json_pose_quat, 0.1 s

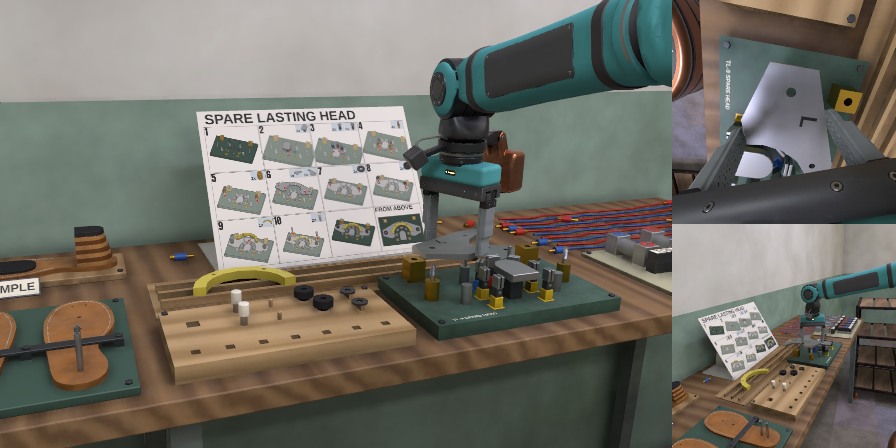R 393 -552 86, 0 0 -100, 84 -54 0, 84. Base. Camera 348 403 379, 23 -93 -28, -97 -24 2
{"arm": {"position": [0.393, -0.552, 0.086], "rotation": [0.000, -0.876, -0.482, 0.000], "gripper": 0.084}, "base": [0.000, 0.000, 0.000]}

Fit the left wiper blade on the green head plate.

{"arm": {"position": [0.388, -0.548, 0.079], "rotation": [0.002, -0.876, -0.482, 0.001], "gripper": 0.074}}
